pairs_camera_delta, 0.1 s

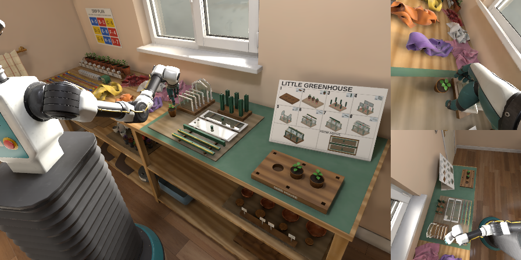R -135 -176 1438, 13 81 57, -25 -53 81, 66, tips 15 6 124, 21 87 125, 4 87 125, -12 88 122, -28 90 109. Base. Camera 1555, -13 -81 -58

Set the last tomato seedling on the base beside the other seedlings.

position x=-19 y=+3 z=+14 rotation rx=+0.0 ry=-1.9 rz=-1.7 grip=+1 thumb thumb_x=+0 thumb_y=-1 thumb_z=+0 index index_x=+0 index_y=+0 index_z=+0 middle middle_x=+0 middle_y=+0 middle_z=+0 ring ring_x=+0 ring_y=-1 ring_z=+0 little little_x=+0 little_y=+0 little_z=+0 | base forward=+0 left=+0 turn_left=+0.0
